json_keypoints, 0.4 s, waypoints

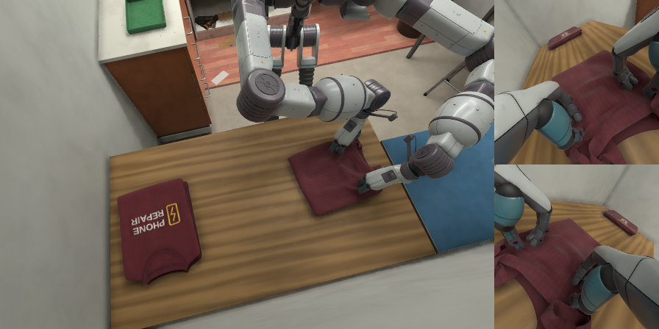R 515 182 833, 0 13 -99, 64 -76 -10, 19, tips 21 38 153, 30 77 155, 6 78 154. L 674 259 835, -14 5 -99, -36 93 10, 15, tips 22 -41 152, 30 -75 154, 6 -78 154. Base. Camera 1017 -164 1801, -40 -6 -92, -3 100 -5
{"right": {"points": [515.6, 166.8, 951.7, 502.8, 197.0, 834.6, 528.0, 167.2, 830.7], "thumb": [21.2, 37.8, 153.1], "index": [30.0, 77.4, 154.7], "middle": [5.8, 77.6, 153.8]}, "left": {"points": [690.2, 252.5, 953.6, 667.3, 274.8, 836.7, 679.9, 242.5, 833.2], "thumb": [21.8, -41.1, 152.1], "index": [30.0, -74.8, 153.8], "middle": [5.8, -78.0, 153.9]}, "base": [0.0, 0.0, 0.000]}

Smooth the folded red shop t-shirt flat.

{"right": {"points": [513.6, 168.1, 946.4, 499.4, 200.3, 829.5, 528.2, 166.3, 825.2], "thumb": [21.2, 36.0, 153.1], "index": [30.0, 80.7, 154.4], "middle": [5.8, 80.8, 154.7]}, "left": {"points": [689.8, 254.8, 948.9, 665.1, 280.7, 832.3, 681.2, 239.9, 828.2], "thumb": [21.5, -36.6, 152.6], "index": [30.0, -80.9, 154.6], "middle": [5.8, -81.2, 154.1]}, "base": [-0.1, 0.1, 0.000]}
